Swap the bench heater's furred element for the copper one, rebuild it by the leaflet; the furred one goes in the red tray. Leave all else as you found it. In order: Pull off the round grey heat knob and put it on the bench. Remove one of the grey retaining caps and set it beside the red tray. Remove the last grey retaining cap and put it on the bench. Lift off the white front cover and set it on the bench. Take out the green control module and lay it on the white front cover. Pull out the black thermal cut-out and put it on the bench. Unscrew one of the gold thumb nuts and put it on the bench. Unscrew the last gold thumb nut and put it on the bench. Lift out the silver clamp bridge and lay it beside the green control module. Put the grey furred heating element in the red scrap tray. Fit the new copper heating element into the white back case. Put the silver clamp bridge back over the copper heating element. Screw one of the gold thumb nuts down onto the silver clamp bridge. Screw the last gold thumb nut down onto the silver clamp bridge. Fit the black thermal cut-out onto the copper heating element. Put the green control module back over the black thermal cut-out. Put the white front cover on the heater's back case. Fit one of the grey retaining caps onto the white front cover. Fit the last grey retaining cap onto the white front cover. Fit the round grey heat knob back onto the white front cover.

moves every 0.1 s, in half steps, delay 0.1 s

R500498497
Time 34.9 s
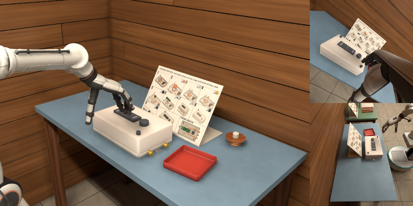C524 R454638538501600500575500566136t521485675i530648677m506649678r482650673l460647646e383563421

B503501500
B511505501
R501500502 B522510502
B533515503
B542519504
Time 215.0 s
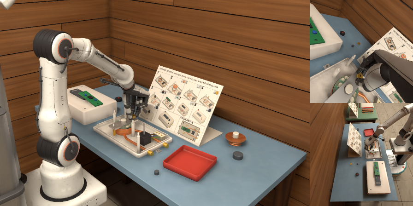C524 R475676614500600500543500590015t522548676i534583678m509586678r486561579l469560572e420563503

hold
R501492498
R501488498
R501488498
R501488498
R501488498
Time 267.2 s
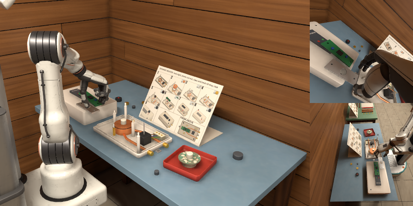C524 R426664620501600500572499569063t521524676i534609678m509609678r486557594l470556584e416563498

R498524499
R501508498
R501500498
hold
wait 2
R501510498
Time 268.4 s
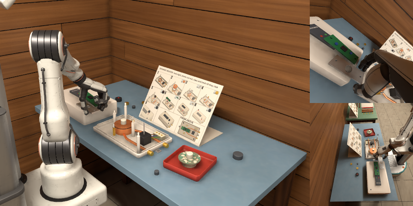C524 R425672621499600499573501569063t521524676i534609678m509609678r486557594l470556584e415563502

hold
Rt500504500i500498500m500497500
Rt500506500i500496500m500495500
Ri500496500m500495500
Rt500504500i500496500m500495500
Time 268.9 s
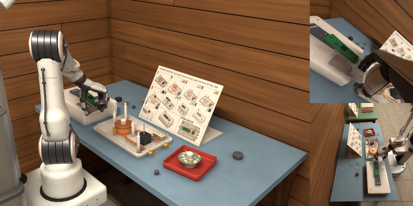C524 R425673621500600500573501569054t521529676i534605678m509604678r486557594l470556584e415563502

Rt500503500i500496500m500495500
Rt500503500i500496500m500495500
Rt500503500i500496500m500495500
Rt500499500i500496500m501500500
Ri500500501
Rt501516497i499494499m500492497r500500498l500500499
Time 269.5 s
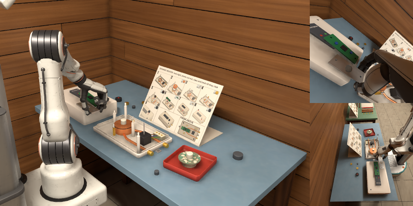C524 R425673621500600500573501569049t522530677i534600678m509600678r486557594l470556584e415563502

Rt502534491i498486496m499483494r500500496l500500496
Rt504545485i497479494m499478492r500500496l501501496
Rr500500496l501501496
Ri498479494m499478492r500500496l501501496
Rr500501496
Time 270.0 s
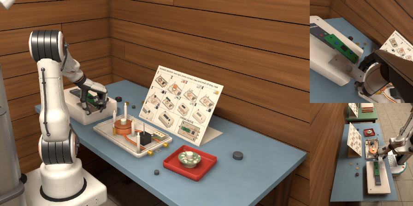C524 R425673621500600500573501569043t521534676i533599678m509599678r486557588l470557579e415563502

Rr500501496l500501497
Rr500501496l500501497
hold
Rr500501496l500501497
hold
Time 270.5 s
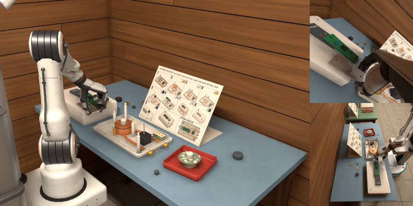C524 R425673621500600500573501569043t522534676i534599678m509599678r486558582l469558574e415563502

hold
R502492497506500505500r499502499l500501499
R502486497511500508500
R502474497
R502462497
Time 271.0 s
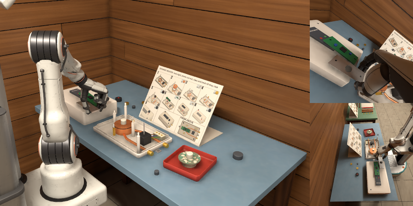C524 R426670621496600504573500569043t521534676i534599678m509599678r485560580l469560572e416562498

R506446495
R511436488500502503500
R520450480499516502500
R525472477499532502500
R523486477498544499500
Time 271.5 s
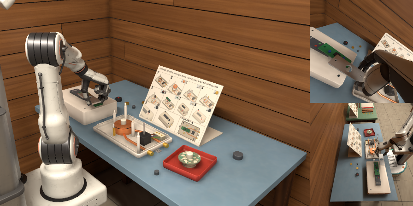C524 R429658617495600505580501560043t521534676i534599678m509599678r485560580l469560572e416563492

R523492477497550498500
R525496477496550499500
R528498473497552500500
R530498470497552500500
R531498469496552499500
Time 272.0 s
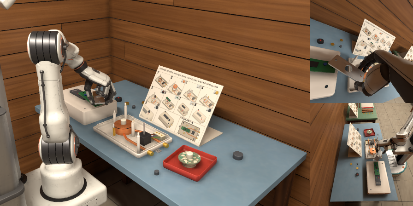C524 R436656610497600505599502515043t522534676i534599678m509599678r485560580l469560572e416562498

R534498468496552499500
R534500468496552499500
R533502470496552499500
R532502471496552499500
R528502473496550499500
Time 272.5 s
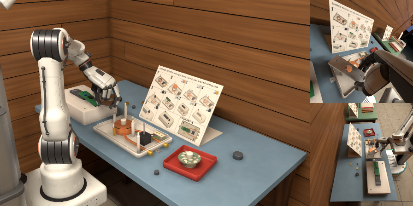C524 R445656602499600503594502466043t522534676i534599678m509599678r485560580l469560572e416563507

R523504477496550499500
R520508480496552499500
R519512482496550499500
R523524480498534499500
R527538475498518499500
